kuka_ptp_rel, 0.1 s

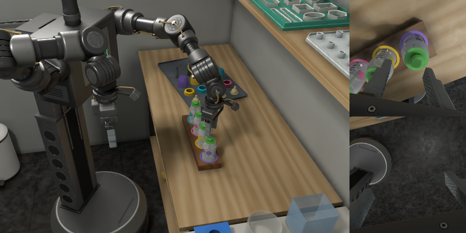R joints 155 48 -135 126 -74 36 -55, 393 -363 1179, 0 1 -100, 53 -85 0, 110. L joints 101 -12 -123 49 -69 31 -35, 622 4 968, 0 0 -100, -16 -99 0, 50. Torso joints 762. Base. Camera 854 -1061 1855, -27 75 -61, 94 35 1

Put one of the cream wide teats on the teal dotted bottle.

R: PTP_REL {A1 0.06, A2 0.08, A3 -0.03, A4 0.05, A5 -0.03, A6 -0.01, A7 -0.04}
L: PTP_REL {A1 0.45, A2 4.30, A3 1.66, A4 5.97, A5 -0.14, A6 -2.82, A7 1.17}
